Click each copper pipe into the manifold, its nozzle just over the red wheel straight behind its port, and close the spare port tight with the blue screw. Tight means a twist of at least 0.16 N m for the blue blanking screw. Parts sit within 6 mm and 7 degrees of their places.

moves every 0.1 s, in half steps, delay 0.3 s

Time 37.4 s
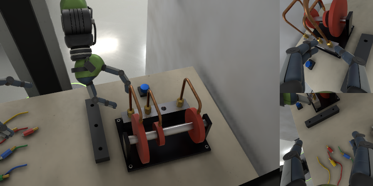C550 R423628346568573501490511401126t500425646i512574647m488574647e348573405 L489634362572554457431547445041t500530645i512471647m488471646e438577477

L525500527531584465500
L526502528531588465500
L526502528533590463500
L526502528531590462500
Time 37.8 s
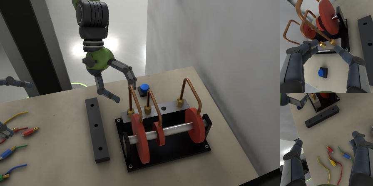C550 R423628346568573501490511401126t500425646i512574647m488574647e348573405 L492634365560551438427566484041t500530645i512471647m488471646e436577480

L524502529531590462500
L524504529531590462500
L524502529533590461500
L523504531533590461500
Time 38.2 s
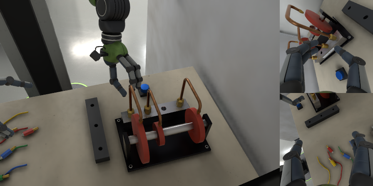C550 R423628346568573501490511401126t500425646i512574647m488574647e348573405 L496634369535554423446578530041t500530645i512471647m488471646e436577476

L523504531533590461500
L521502529533590461500
L520504530533590461500
L520502530535590459500
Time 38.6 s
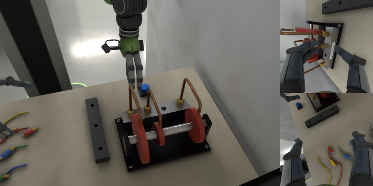C550 R423628346568573501490511401126t500425646i512574647m488574647e348573405 L499635374507563423488577562041t500530645i512471647m488471646e441577471

L520504530535590459500
L520504530533590458500
L518506531532588459500
L517506530532588459500
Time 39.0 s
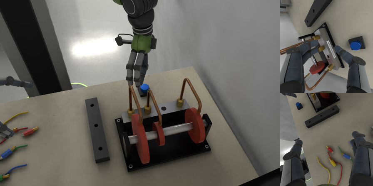C550 R423628346568573501490511401126t500425646i512574647m488574647e348573406 L502637379486577438538562569041t500530645i512471647m488471646e445576466

L516510528532588459500
L515512526533590458500
L512518523533588461500
L507524520531584462500
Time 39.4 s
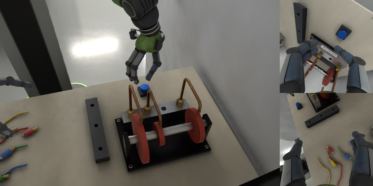C550 R423628346568573501490511401126t500425646i512574647m488574647e348573406 L506638384480591463580537547041t500530645i512471647m488471646e447576463

L504530512526570468500
L500534507519552476500
L500530503511532484500
L498520501
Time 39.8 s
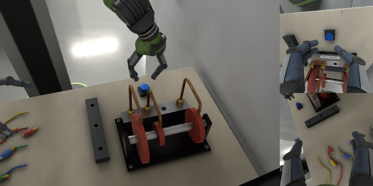C550 R423628346568573501490511401126t500425646i512574647m488574647e348573406 L508641389489599489599511506041t500530645i512471647m488471646e446576464

hold
L498502501499502498500
hold
hold
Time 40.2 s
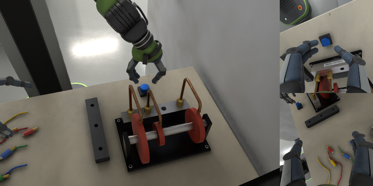C550 R423628346568573501490511401126t500425646i512574647m488574647e348573406 L508646390499600500598501482041t500530645i512471647m488471646e445576464

L498518501
L498536501
L498546501
L500542500t500496500i500505500m500504500
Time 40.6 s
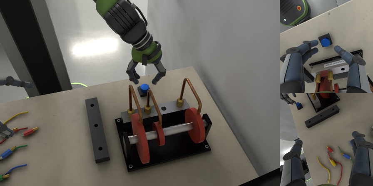C550 R423628346568573501490511401126t500425646i512574647m488574647e348573406 L508647389500600500598500481041t500530645i512471647m488471646e444576465

L498530501t500495500m500505500
L498520501i500505500
Lt500495500i500505500m500505500
Lt500495500i500505500m500505500
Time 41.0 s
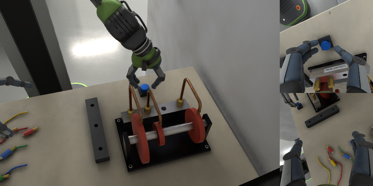C550 R423628346568573501490511401126t500425646i512574647m488574647e348573406 L508653389500600500598500481040t500529645i512472647m488471646e445576463

Lt500495500i500505500
Lt500495500i500505500m500505500
Lt500495500i500505500m500505500
Lt500499500i500501500m500501500
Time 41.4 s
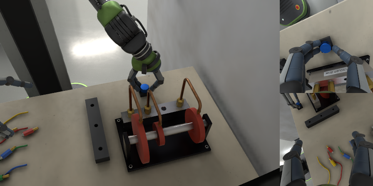C550 R423628346568573501490511401126t500425646i512574647m488574647e348573406 L508656389500600500598500481028t500523645i512478647m488477646e446576463

Lt500496498i500504498m500502499
Lt500492497i500507497m500505498
Lt500489495i500509496m500508497
Lt500490496i500509497
L498490501
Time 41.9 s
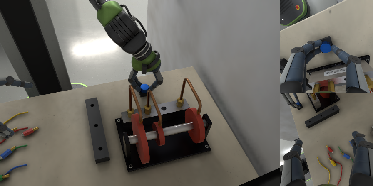C550 R423628346568573501490511401126t500425646i512574647m488574647e348573406 L508656389500600500598500481023t500520646i512480647m488480647e446576463

L498476501
L500464500502504499500
L502456493500510500500
L508452477500518500500
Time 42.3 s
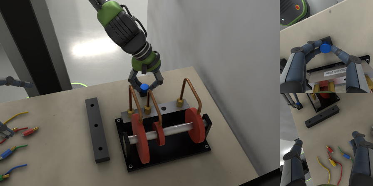C550 R423628346568573501490511401126t500425646i512574647m488574647e348573406 L508656389500600500598500481021t500519644i512481646m488481646e446576463

L516446448500524500500
L526444421500530500500
L535446399500532500500
L544452395500532500500
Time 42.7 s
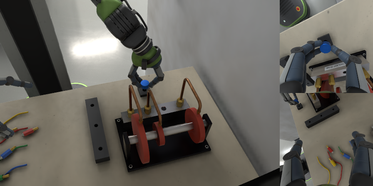C550 R423628346568573501490511401126t500425646i512574647m488574647e348573406 L509650388500600500597500477021t500519644i512481646m488481646e445576463

L552462402499530498500
L552480422497524500500
L542502446498518501500
L527512470498512501500
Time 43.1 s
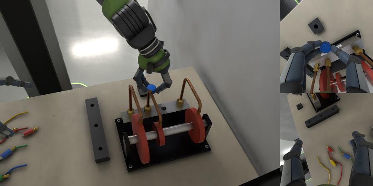C550 R423628346568573501490511401126t500425646i512574647m488574647e348573405 L513642376500600500593500463021t500519644i512481646m488481646e452574453

L513512488
hold
hold
hold
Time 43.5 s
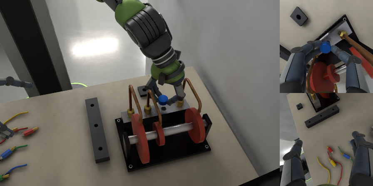C550 R423628346568573501490511401126t500425646i512574647m488574647e348573406 L522640363499600500587501450021t500519644i512481646m488481646e459570443

L498502501501500502500
L499506498502500503500
L499512498
L500514500
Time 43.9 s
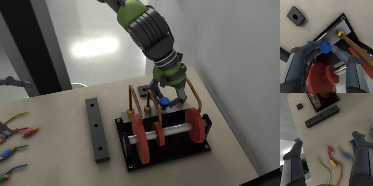C550 R423628346568573501490511401126t500425646i512574647m488574647e348573406 L523641362499600500586500449021t500519644i512481646m488481646e460569442

L498516501501500502500
L498514501500502500500
L498508501499514498500
L498504504498526497500
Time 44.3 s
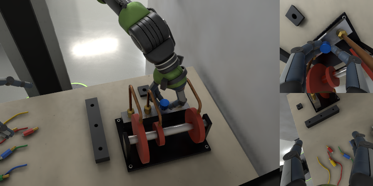C550 R423628346568573501490511401126t500425646i512574647m488574647e348573406 L523643362498600501586502449021t500519644i512481646m488481646e461569441

L498500504498538497500
L498498504498540497500
L498494504498530497500
L498492504
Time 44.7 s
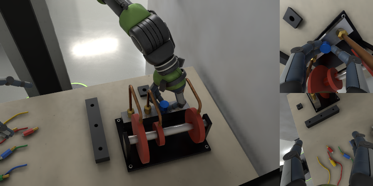C550 R423628346568573501490511401126t500425646i512574647m488574647e348573406 L523645362499600501581501442021t500519644i512481646m488481646e461569441

hold
L500492503
hold
L500492503
